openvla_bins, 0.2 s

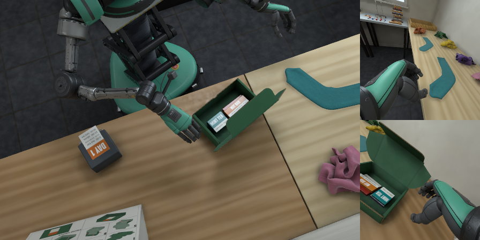R 35 26 1293, 30 37 88, 73 51 -46, 61, tips 15 8 124, 21 83 125, 4 85 126, -12 85 121, -28 86 110. L 409 -337 1408, 34 86 38, -90 41 -13, 36, tips 15 -21 124, 21 -72 125, 4 -72 125, -12 -73 121, -27 -75 109. Base. Camera 2180, -5 -35 -94

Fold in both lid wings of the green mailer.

133 137 121 148 148 127 109 128 133 128 128 125 128 128 124 128 128 125 128 128 125 128 126 152 114 114 138 152 98 128 128 128 128 128 128 128 128 128 128 128 128 128 128 128 128 128 128
